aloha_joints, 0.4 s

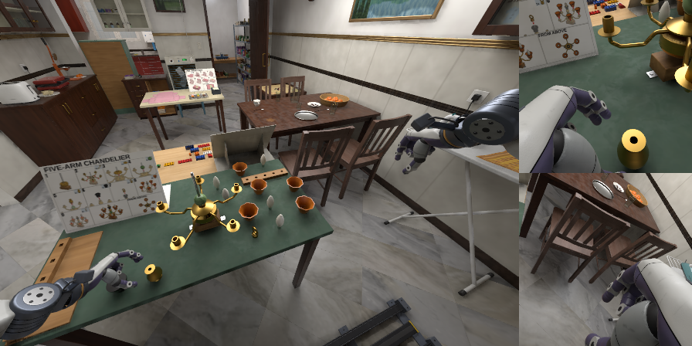R joints 97 80 -79 110 70 -74 41, 541 -419 1178, 9 -2 -100, 98 -17 9, 26, tips 15 18 124, 15 76 125, 7 43 74, -10 40 66, -21 39 59. L joints 47 99 -100 119 -38 -13 159, 367 406 871, 17 -47 -87, -94 -34 0, 66, tips 15 -7 124, 24 -87 125, 7 -87 125, -10 -41 65, -22 -39 59. Torso joints 756. Base. Head 0 40. Camera 135 0 1478, 77 0 -64, 0 -100 0
[0.824, 1.725, -1.749, 2.072, -0.665, -0.221, 2.774, 0.68, 0.015, -0.007, 0.124, 0.024, -0.087, 0.125, 0.007, -0.087, 0.125, -0.010, -0.041, 0.065, -0.022, -0.039, 0.059, 1.700, 1.396, -1.384, 1.927, 1.225, -1.292, 0.720, 0.27, 0.015, 0.018, 0.124, 0.015, 0.076, 0.125, 0.007, 0.043, 0.074, -0.010, 0.040, 0.066, -0.021, 0.039, 0.059, 0.756, 0.000, 0.000, 0.000, -0.002, 0.693]

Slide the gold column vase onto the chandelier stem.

[0.810, 1.594, -1.809, 2.015, -0.727, -0.327, 2.829, 0.68, 0.015, -0.006, 0.124, 0.024, -0.087, 0.125, 0.007, -0.087, 0.125, -0.010, -0.041, 0.065, -0.022, -0.039, 0.059, 1.700, 1.397, -1.384, 1.928, 1.225, -1.291, 0.719, 0.28, 0.015, 0.018, 0.124, 0.015, 0.076, 0.126, 0.007, 0.043, 0.074, -0.010, 0.041, 0.066, -0.022, 0.039, 0.060, 0.756, 0.000, 0.000, 0.000, -0.002, 0.693]
